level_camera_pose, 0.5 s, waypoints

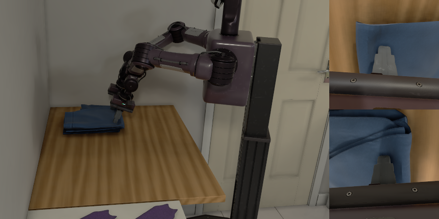R -233 759 1895, -36 93 2, 92 35 17, 0. L -198 759 1726, -35 94 2, -92 -34 -18, 0. Base. Camera 813, 2 37 93, 100 -6 0
R442690724464593502592535517000 L451690681465594502408466482000 B500500500

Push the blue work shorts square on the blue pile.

R443690724465594502592534517000 L452690682465594502408466482000
